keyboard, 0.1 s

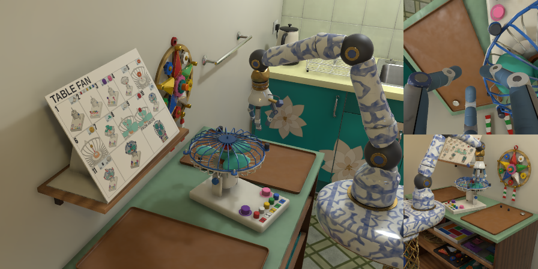R 235 740 1468, 10 99 6, -98 11 -18, 32, tips 0 -24 146, 21 12 147, -21 12 147. Base. Camera 1007, 1 47 88, 100 -2 0

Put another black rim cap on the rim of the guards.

> a10 f9 w22 k1 q1 j1
